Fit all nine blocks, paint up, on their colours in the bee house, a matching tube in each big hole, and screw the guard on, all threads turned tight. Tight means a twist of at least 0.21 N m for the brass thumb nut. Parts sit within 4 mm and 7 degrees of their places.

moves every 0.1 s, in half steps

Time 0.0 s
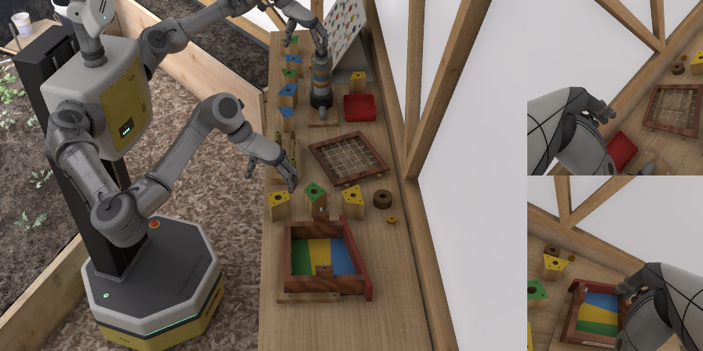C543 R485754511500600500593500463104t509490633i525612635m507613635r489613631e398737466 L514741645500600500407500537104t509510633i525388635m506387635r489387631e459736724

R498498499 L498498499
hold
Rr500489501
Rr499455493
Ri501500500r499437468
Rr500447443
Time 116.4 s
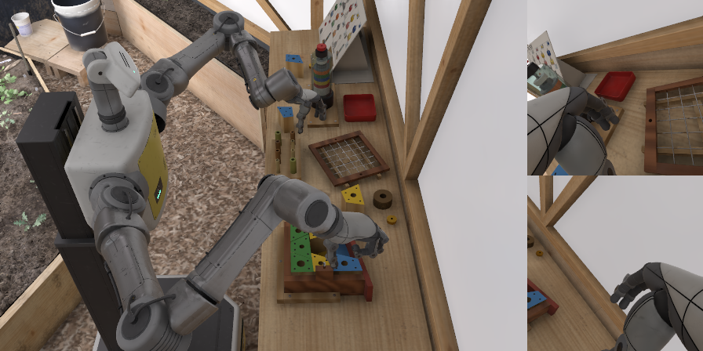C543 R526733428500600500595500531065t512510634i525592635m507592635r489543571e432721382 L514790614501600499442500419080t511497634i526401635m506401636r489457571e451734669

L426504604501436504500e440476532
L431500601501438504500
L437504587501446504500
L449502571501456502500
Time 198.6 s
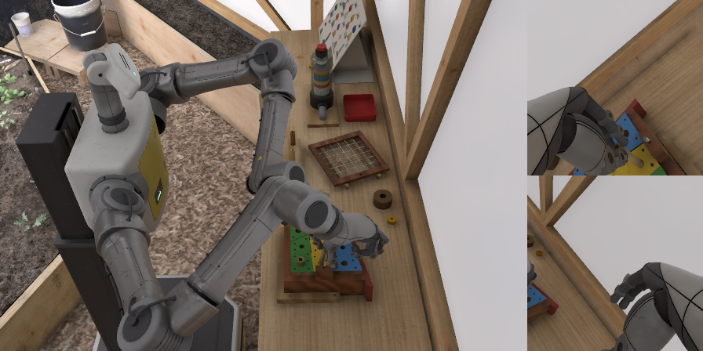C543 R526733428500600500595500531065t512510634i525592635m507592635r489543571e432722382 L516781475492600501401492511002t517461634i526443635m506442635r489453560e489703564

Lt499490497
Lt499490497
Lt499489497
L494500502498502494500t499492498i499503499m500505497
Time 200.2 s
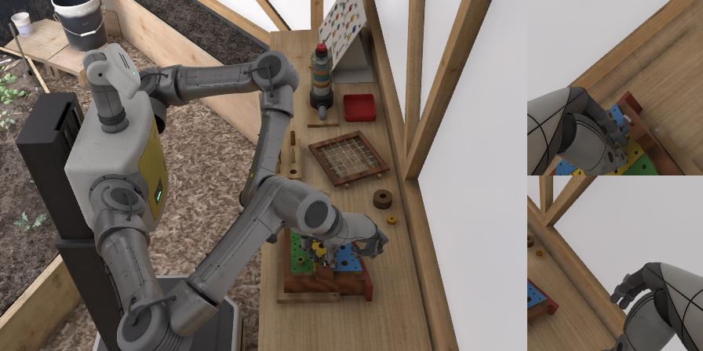C543 R526733428500600500595500531065t512510634i525592635m507592635r489543571e432721382 L514794475506600500401506512003t517461634i526443635m507442636r489455564e490710561

Lt499498499i500501500m500501499
L499500502t500501500m500501500
Li501500500m500499500
L498502501t500501500i500499500m500499500
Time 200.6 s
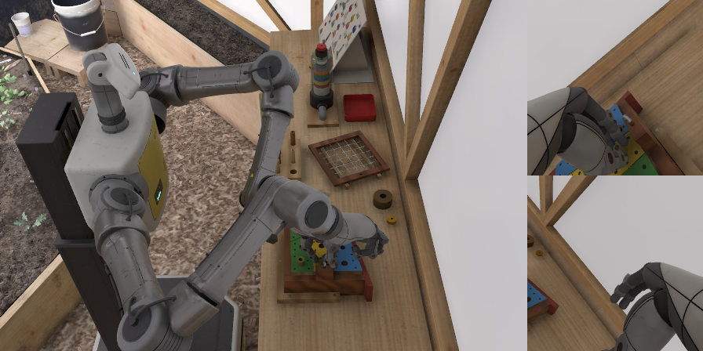C543 R526733428500600500595500531065t512510634i525592635m507592635r489543571e432721382 L514794475506600500401506512005t516463634i526442636m507441636r489455564e490710562

L498490501t500501500i500498500m500498500
L497466503t500501500m500498500
L498444513499502498500t499504500i500495500m500494500
L495432526500504500500t499507500i500489500m500491500r500501503e493452533
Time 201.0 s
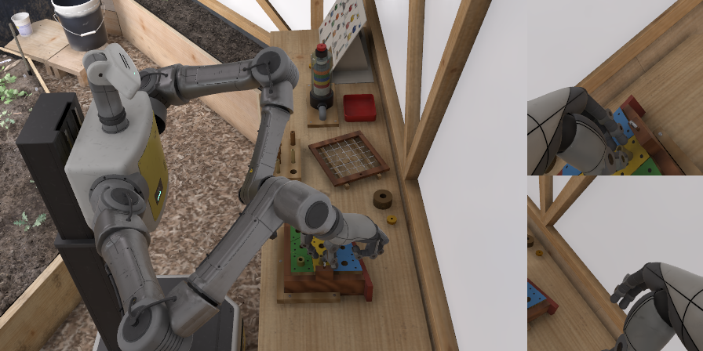C543 R526733428500600500595500531065t512510634i525592635m507592635r489543571e432721382 L514788476506600500401506512009t516464634i526440636m507438636r489455564e490706563

L492440552500510500500t498509500i500487500m500489500r500501505
L491458577501518502500t499506500r500501505
L490478603502522501500t500502500
L490490619502526501500t500499500r500500502e501486633
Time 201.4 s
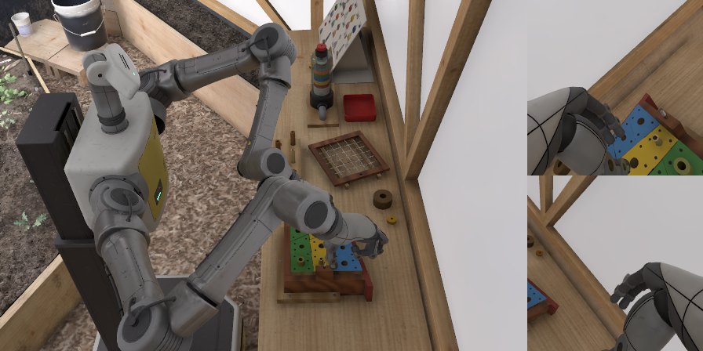C543 R526733428500600501595500531065t512510634i525592635m507592635r489543571e432722382 L512779490506600500403506523029t515472634i526427636m507427636r489457570e490699581

L489494628503528503500e491490644
L487494630503528503500e481498651
L486496631503528503500e467500655
L487498630501528504500e454504651
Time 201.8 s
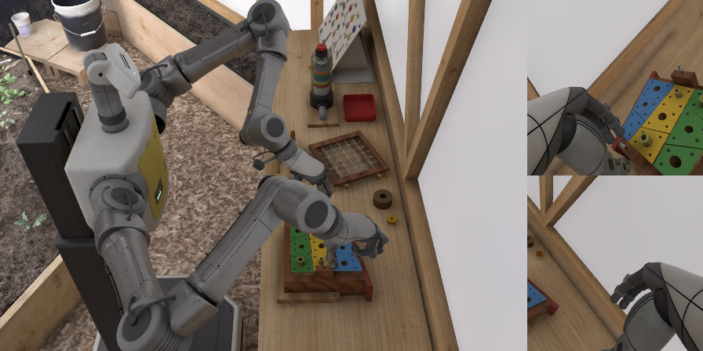C543 R526733428500600501595500531065t512510634i525592635m507592635r489543571e432722382 L510778517505600500409505542028t515471634i526427636m507427636r489457571e486697612

L487502630501528504500e440506648
L488504632503530503500e428510639
L487508630503530503500e415508632
L487508630501528502500e405504619
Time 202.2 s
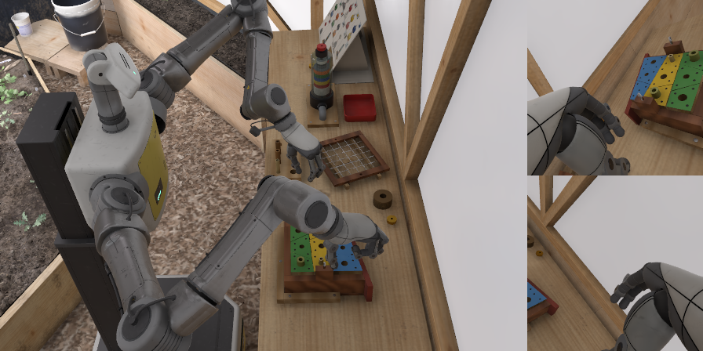C543 R526733428500600501595500531065t512510634i525592635m507592635r489543571e432722382 L508779543504600500420503561028t515471634i526427636m507427636r489457571e471699642

L487512630501528502500
L489514628503528503500
L489518628503528503500
L488518626501528502500
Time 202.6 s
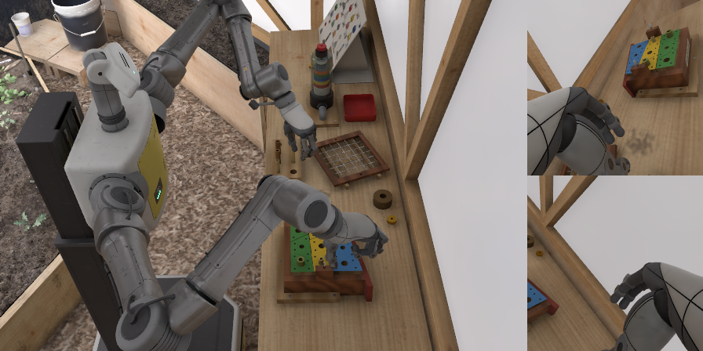C543 R526733428500600500595500531065t512510634i525592635m507592635r489543571e432721382 L505782570502600500434502575028t515471634i526427636m507427636r489457571e449699662

L491520627501526502500
L491522629503526503500e424498534
L489520622503526503500
L487518608503524503500
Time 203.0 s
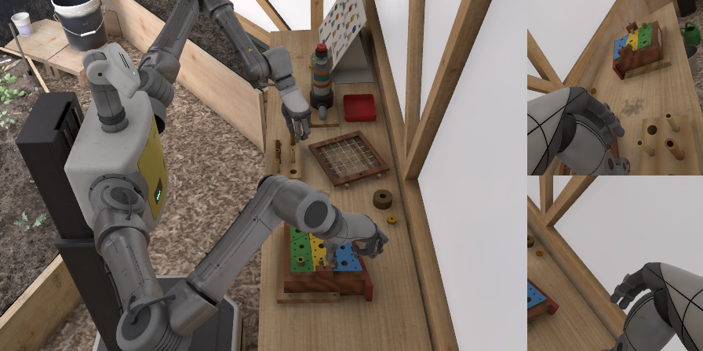C543 R526733428500600500595500531065t512510634i525592635m507592635r489543571e432722382 L503787596502600499450502586028t515471634i526427636m507427636r489457571e430700671

L491512584503520503500
L493510562503516503500
L496504537503510503500
hold
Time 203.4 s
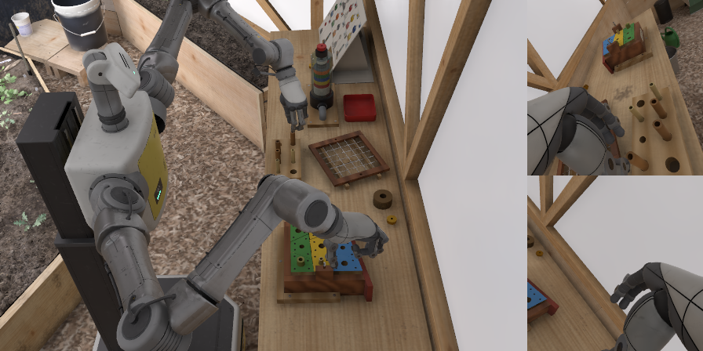C543 R526733429500600500595500531065t512510634i525592635m507592635r489543571e432722382 L502789610501600500460501592028t515471634i526427636m507427636r489457571e425703674

L499498502
L498498499500500500500
hold
hold
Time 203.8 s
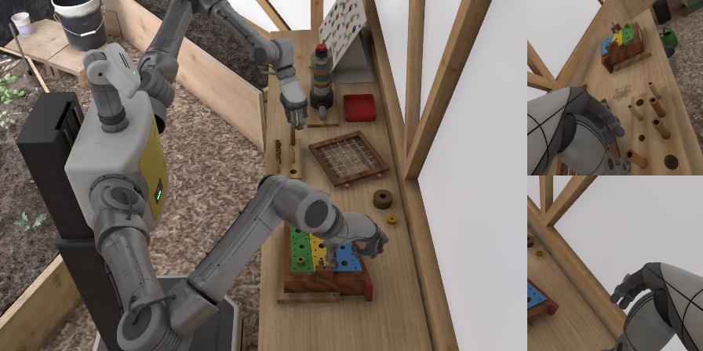C543 R526733428500600500595500531065t512510634i525592635m507592635r489543571e432722382 L502789610500600500460500592028t515471634i526427636m507427636r489457571e424703674

L498520501
L498538499
L498544499
L498534499e523500493
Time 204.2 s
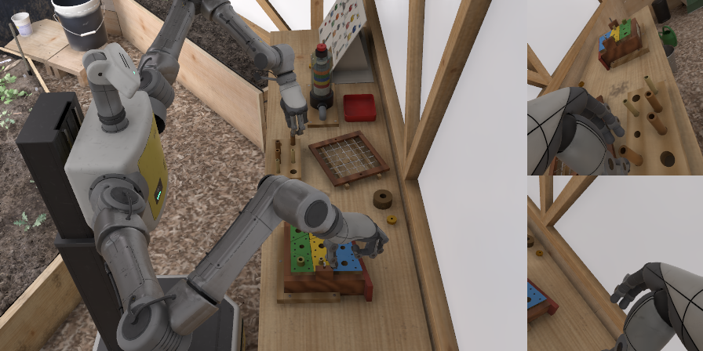C543 R526733428500600500595500531065t512510634i525592635m507592635r489543571e432722382 L501795610500600500460500592028t515471634i526427636m507427636r489457571e427704674

L498520501
hold
hold
hold
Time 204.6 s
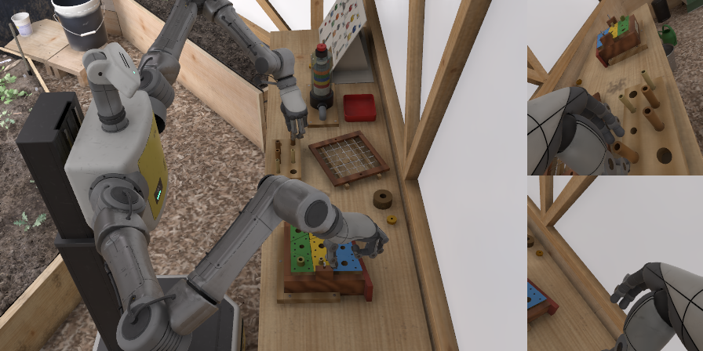C543 R526733429500600500595500531065t512510634i525592635m507592635r489543571e432722382 L501798610500600500460500592028t515471634i526427636m507427636r489457571e429704673

hold
hold
L497498497
hold
hold
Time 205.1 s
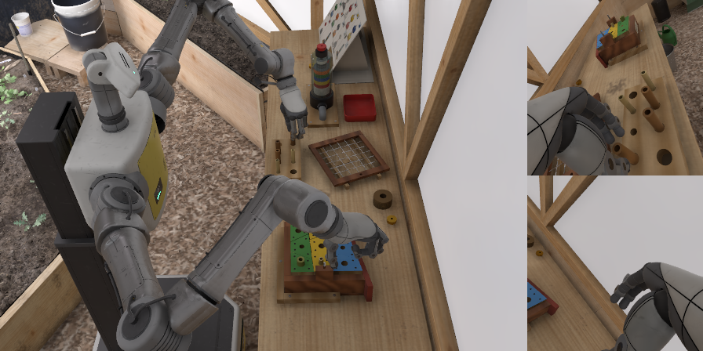C543 R526733428500600500595500531065t512510634i525592635m507592635r489543571e432722382 L501798610500600500460500592028t515471634i526427636m507427636r489457571e429704673

L499498498
hold
hold
Lt501496500i499505500m500504500
Lt501495500i499506500m500506500
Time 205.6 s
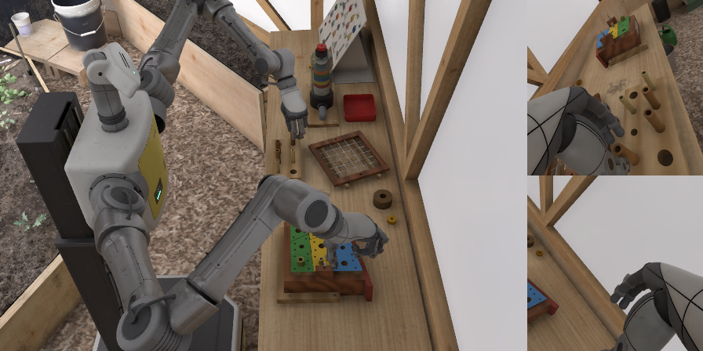C543 R526733429500600500595500531065t512510634i525592635m507592635r489543571e432722382 L502798610500600500460500592026t515470634i526428636m507428636r489457571e429703673

Lt501495500i500506500m500506500
Lt501496500i500506500m500506500
Lt501496500i500506500m500506500
Lt501496500i500506499m500506499
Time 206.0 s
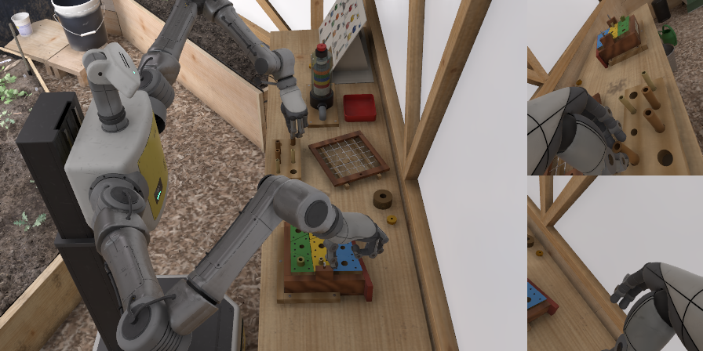C543 R526733429500600500595500531065t512510634i525592635m507592635r489543571e432722382 L502798610500600500460500592012t516464634i526436636m507436636r489457571e429703673

Lt501496500i500507499m500506499
Lt500499499i500502499m500501499
Lt501494498i499502499m500502499r500500499
Lt501489496i499503498m500503498r500500497
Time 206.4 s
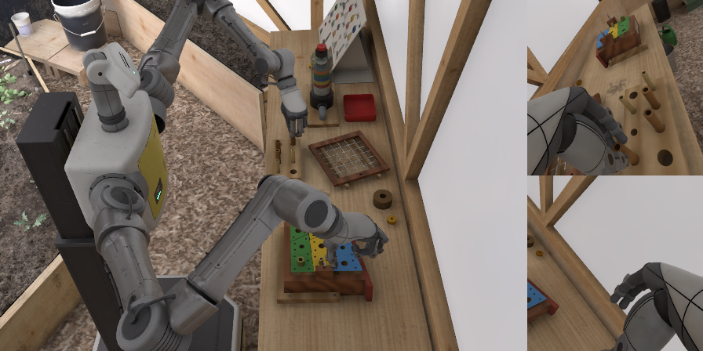C543 R526733429500600500595500531065t512510634i525592635m507592635r489543571e432722382 L502798610500600500460500592009t516464634i526439635m507439635r489457571e429703673

Lt501488496i499505498m500505498
Lt501489497i499506498r500500497
L498486501t501490497r500500497
L498464501t501490497r500500497
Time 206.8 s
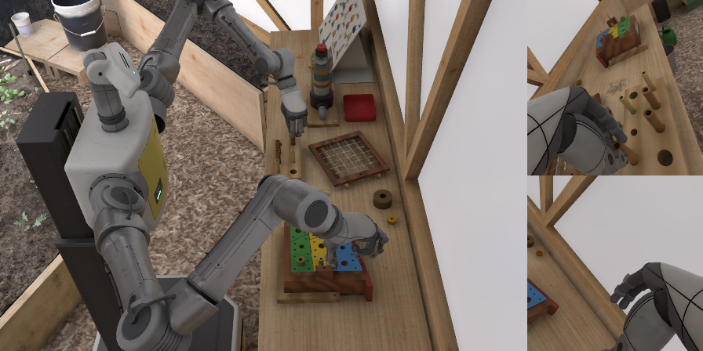C543 R526733429500600500595500531065t512510634i525592635m507592635r489543571e432722382 L502797610500600500460500592007t516462634i526438635m507439635r489457567e429703673

L500442492t501490497r500500497
L506430477
L520434453502500501500t501490497r500499497
L533452428e562464463
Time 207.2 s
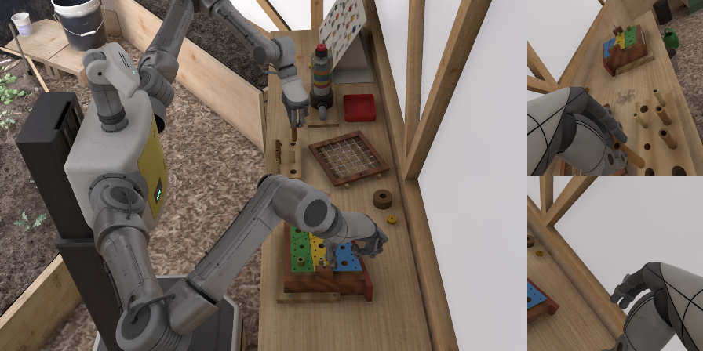C543 R525733429500600500595500531065t512510634i525592635m507592635r489543571e432722382 L504785605500600500460500592007t516462634i526439635m507439635r489456563e428701673

L543472404502500501500e590458445
L552482390502500501500t501490497r500499498e605458430
L552488383502500501500e608464419
L552490383502500501500e603466410
